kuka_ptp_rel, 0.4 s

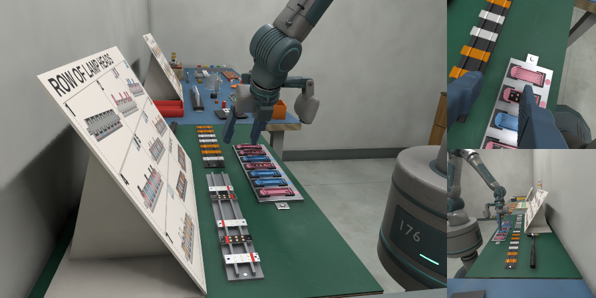R joints 26 24 122 -50 38 -60, 403 -316 52, -10 -47 -87, -97 25 -2, 54. Torso joints 76. Base. Camera 783 357 310, -39 -85 -35, -91 40 2

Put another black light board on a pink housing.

PTP_REL {A1 -5.99, A2 2.65, A3 -9.43, A4 24.85, A5 8.38, A6 -15.58}
